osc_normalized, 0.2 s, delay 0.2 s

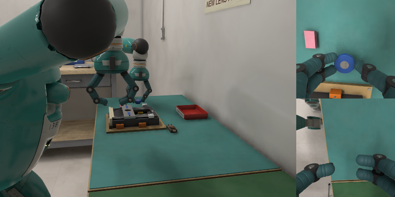R 341 -146 144, 0 -1 -100, 100 8 0, 30, tips 0 -24 130, 12 23 131, -12 23 131. L 434 270 47, -5 0 -100, 100 7 -5, 26, tips 0 22 145, 12 -21 146, -12 -22 146. Base. Camera 372 -767 324, 10 96 -26, 99 -10 0

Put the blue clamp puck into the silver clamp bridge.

[0.000, 0.000, 0.000, 0.000, 0.000, 0.000, 0.53, 0.000, 0.000, 0.000, 0.000, 0.000, 0.000, 0.000, 0.000, 0.000, -0.019, -0.076, 0.127, -0.009, 0.009, -0.001, 0.82, 0.000, 0.000, 0.000, 0.000, 0.000, 0.000, 0.000, 0.000, 0.000, 0.000, 0.000, 0.000]
